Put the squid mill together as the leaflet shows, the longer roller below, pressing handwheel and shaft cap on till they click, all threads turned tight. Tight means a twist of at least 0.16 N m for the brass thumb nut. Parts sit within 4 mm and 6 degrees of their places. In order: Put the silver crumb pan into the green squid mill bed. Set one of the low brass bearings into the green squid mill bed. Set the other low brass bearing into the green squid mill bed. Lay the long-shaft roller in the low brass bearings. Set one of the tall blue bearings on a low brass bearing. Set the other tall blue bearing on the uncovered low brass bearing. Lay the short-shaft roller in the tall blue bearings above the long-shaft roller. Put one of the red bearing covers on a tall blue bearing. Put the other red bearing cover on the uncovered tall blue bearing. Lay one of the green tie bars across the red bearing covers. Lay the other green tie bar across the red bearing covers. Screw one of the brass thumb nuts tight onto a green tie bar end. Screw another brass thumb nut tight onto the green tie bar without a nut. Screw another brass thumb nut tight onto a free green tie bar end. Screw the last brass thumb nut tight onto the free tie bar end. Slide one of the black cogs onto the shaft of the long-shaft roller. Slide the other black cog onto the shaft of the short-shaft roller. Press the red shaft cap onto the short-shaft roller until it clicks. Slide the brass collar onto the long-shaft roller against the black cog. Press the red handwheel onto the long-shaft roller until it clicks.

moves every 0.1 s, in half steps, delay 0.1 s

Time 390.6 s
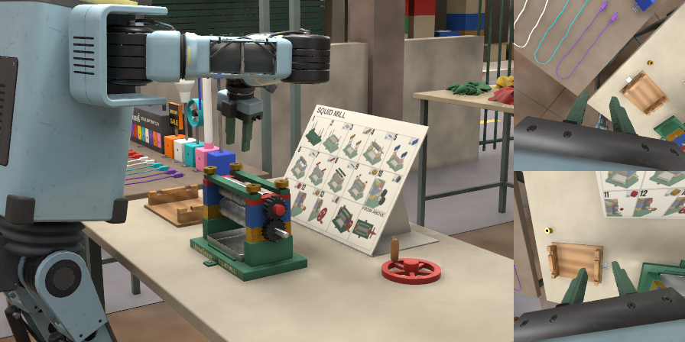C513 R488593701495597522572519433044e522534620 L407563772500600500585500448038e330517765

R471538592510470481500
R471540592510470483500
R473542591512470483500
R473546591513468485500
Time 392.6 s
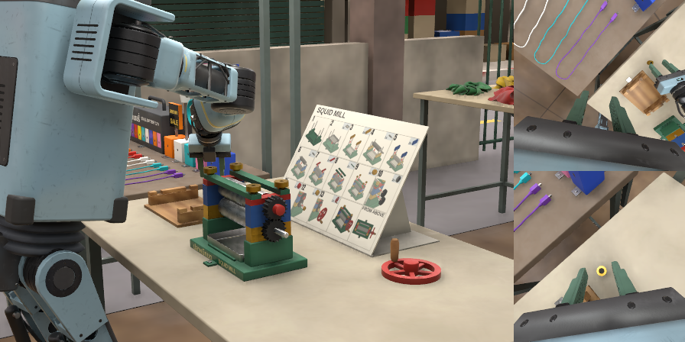C513 R469624760501587550600500499044e486554661 L407562772500600500585500448038e330517765

R502550501
R500548500
R498536500
R500518500
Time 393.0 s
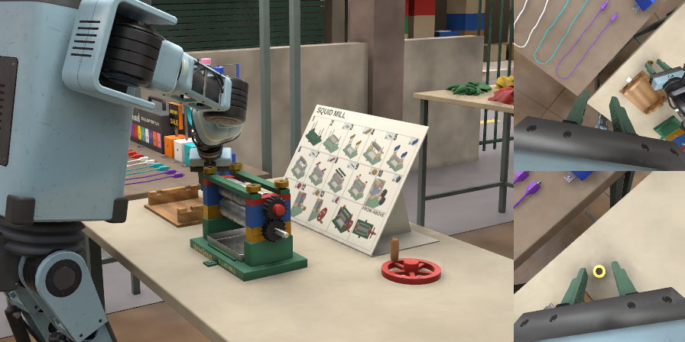C513 R469635760500587550600500499044e482560662 L407563772500600500585500448038e330517765

hold
hold
R502500500500500500460
R502500500500500500460
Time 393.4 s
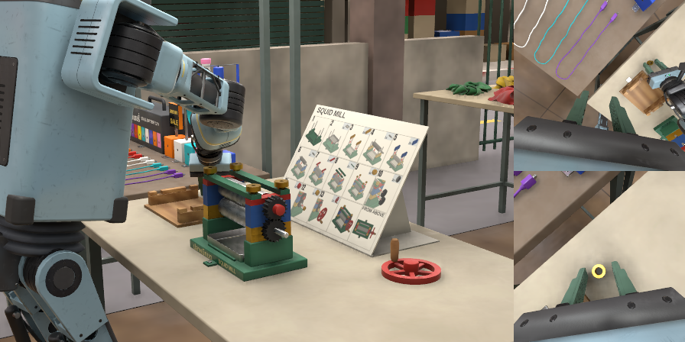C513 R469637760501587550600500499043e480561662 L407562772500600500585500448038e330517765

R500500500500500500463
hold
hold
hold
R500484500498502500500
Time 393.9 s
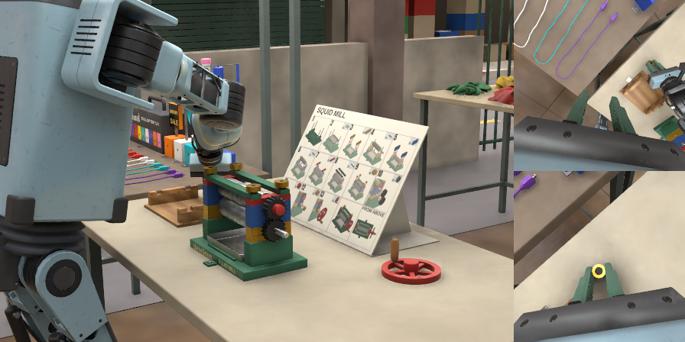C513 R469637760501587550600500499020e480561662 L406563772500600500585500448038e330517765

R503464495499504502500
R514446474493514506500
R528440446488526511500
R537442425487530514500
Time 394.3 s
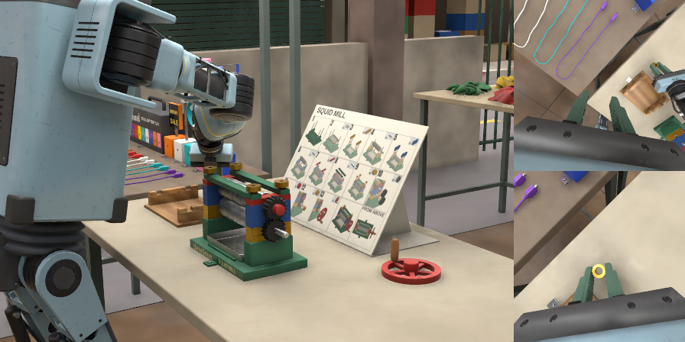C513 R471628756502588547600503491020e486557660 L406563772500600500585500448038e330517765

R544452411485530516500e583462443
R547460406486530518500e577466436
R548466404484530520500
R546472404484530520500
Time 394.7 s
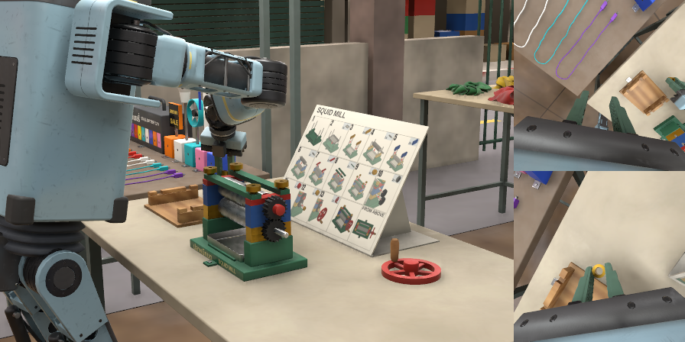C513 R480618737501592538594512468020e503549648 L407562772500600500585500448038e330517765

R547476406487530522500
R547476406487530522500
R547476406487528524500
R545476408490528525500
